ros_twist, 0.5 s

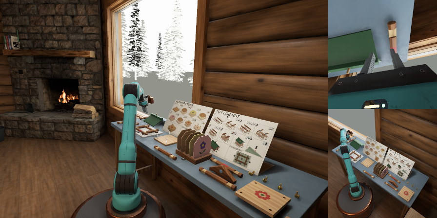R 643 633 90, 33 -4 -94, 12 99 0, 43. Base. Camera -448 -938 540, 63 74 -21, 76 -64 3

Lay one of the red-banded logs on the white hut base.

twist: {linear: {x: 0.056, y: 0.042, z: -0.034}, angular: {x: -0.01, y: -0.01, z: -0.01}}
gripper: {position: 0.043}
cmd_vel: {linear: {x: 0.000, y: 0.000}, angular: {z: 0.000}}
